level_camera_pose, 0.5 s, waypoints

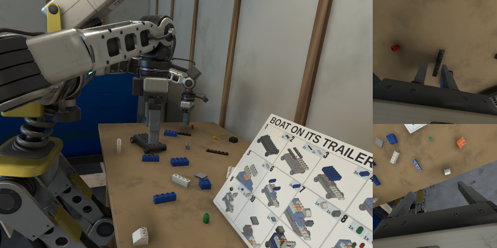R -62 179 565, 0 100 0, 18 0 -98, 110. L 30 362 1282, 0 100 0, -23 0 -97, 34. Base. Camera 419, 2 27 96, 100 -9 0
R484545391500600500518500402110 L507590570500600500477500403034 B500500500

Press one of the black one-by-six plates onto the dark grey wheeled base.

L507591570500600500477500403034
